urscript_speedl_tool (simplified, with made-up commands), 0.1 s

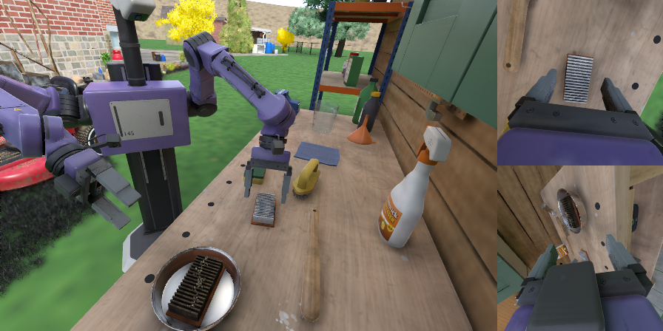R -220 297 321, 77 56 -32, -49 83 28, 94. L 60 355 460, -8 93 -37, -98 0 19, 84. Camera 1293, 2 50 86, 100 -5 0

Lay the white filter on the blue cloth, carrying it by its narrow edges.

right: speedl(in_tool([0.000, 0.000, 0.000, 0.00, 0.00, 0.00]), a=5)
right: rq_move(0)
left: speedl(in_tool([-0.011, -0.003, 0.039, 0.02, 0.00, -0.04]), a=5)
left: rq_move(56)
